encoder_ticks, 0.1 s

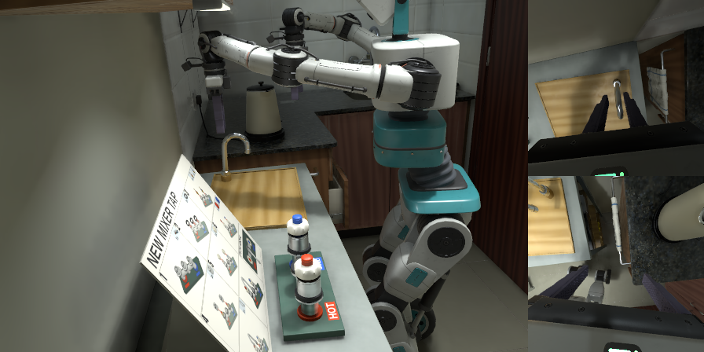R joints 121 53 -98 109 -67 100 -123, 400 -241 1070, 0 0 -100, 0 -100 0, 128. L joints 100 -2 -83 33 89 -102 48, 607 57 1029, 1 0 -100, 21 -98 0, 35. Torso joints 341. Base. Camera 188 1274 1367, 22 -90 -37, -98 -20 -9
3427,2651,937,3289,1291,3189,649,128,3190,2026,1109,2424,3063,888,2591,35,341,0,0,2048

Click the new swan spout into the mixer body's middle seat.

3425,2652,936,3292,1289,3186,649,128,3159,2067,1081,2528,3062,936,2644,35,342,0,0,2048
